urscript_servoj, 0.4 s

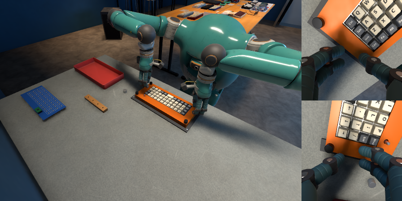R joints 124 69 -75 119 103 -91 59, 446 -134 61, 0 -1 -100, 94 33 0, 21, tips 0 -19 146, 12 19 147, -12 19 147. L joints 124 70 -75 120 -76 90 -62, 441 140 60, 0 1 -100, -76 -64 0, 21, tips 0 19 146, 12 -19 147, -12 -19 147. Torso joints 315. Base. Camera 887 257 501, -56 -46 -69, -64 76 1
servoj([2.1641, 1.1968, -1.3016, 2.0712, 1.8054, -1.5801, 1.0332]) # right
rq_move(213) # right
set_thumb([0.000, -0.019, 0.146]) # right
set_index([0.012, 0.019, 0.147]) # right
set_middle([-0.012, 0.019, 0.147]) # right
servoj([2.1615, 1.2198, -1.3028, 2.0943, -1.3273, 1.5770, -1.0755]) # left
rq_move(212) # left
set_thumb([0.000, 0.019, 0.146]) # left
set_index([0.012, -0.019, 0.147]) # left
set_middle([-0.012, -0.019, 0.147]) # left
set_torso([0.315])
set_base([0.000, 0.000, 0.0000])

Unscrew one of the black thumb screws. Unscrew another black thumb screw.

servoj([2.2066, 1.2214, -1.3515, 2.1458, 1.8282, -1.5401, 1.8773]) # right
rq_move(212) # right
servoj([2.1148, 1.2306, -1.2400, 2.1679, -1.3312, 1.5919, -1.9088]) # left
set_thumb([0.000, 0.020, 0.146]) # left
set_torso([0.316])
